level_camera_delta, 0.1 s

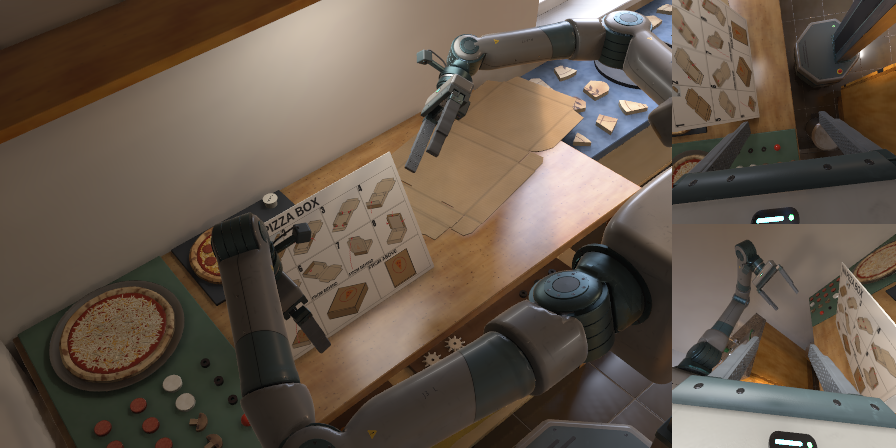R 92 913 1073, -42 32 -85, -38 79 49, 93. L -151 989 749, 21 97 16, 61 0 -79, 128. Base. Camera 1279, -6 71 70, 100 9 0

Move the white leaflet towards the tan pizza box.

R440498538519497508494 L500500500500500500500 B500500500
